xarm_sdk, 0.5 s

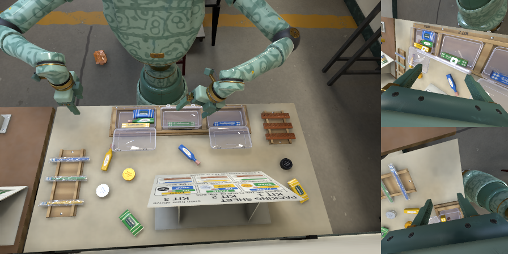R 396 -290 132, 1 0 -100, -100 0 -1, 60. L 444 132 146, 0 -53 -85, 0 85 -53, 104. Base. Camera 876 56 883, -44 8 -89, 6 100 6
right.set_servo_cartesian([395.6, -290.4, 131.5, -179.6, 0.0, -89.9])
right.set_gripper_position(464)
left.set_servo_cartesian([444.1, 132.1, 145.6, -148.3, 0.2, -179.9])
left.set_gripper_position(806)
base.move(0.0, 0.0, 0.0)

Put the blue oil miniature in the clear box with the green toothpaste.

right.set_servo_cartesian([395.7, -290.5, 131.5, -179.6, -0.1, -89.9])
left.set_servo_cartesian([487.7, 134.7, 171.3, -151.2, 0.2, -193.9])
base.move(0.1, 0.0, 0.0)
